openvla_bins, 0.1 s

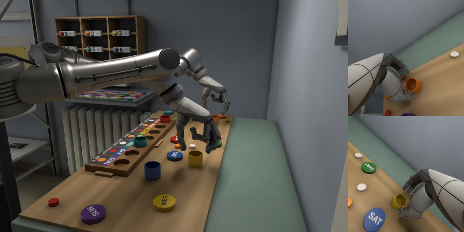R 61 83 713, 0 96 28, 99 4 -14, 52, tips 13 16 134, 25 85 136, 6 84 135, -11 44 72. L 167 -22 1069, 0 96 28, -99 -4 14, 52, tips 13 -17 134, 26 -84 135, 7 -85 135, -11 -43 71. Base. Camera 1208, 0 -96 -28

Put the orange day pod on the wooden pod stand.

128 128 128 128 128 128 128 128 128 128 128 128 128 128 128 128 128 128 128 128 131 129 128 128 128 127 128 128 128 128 128 128 128 128 128 128 128 128 128 128 128
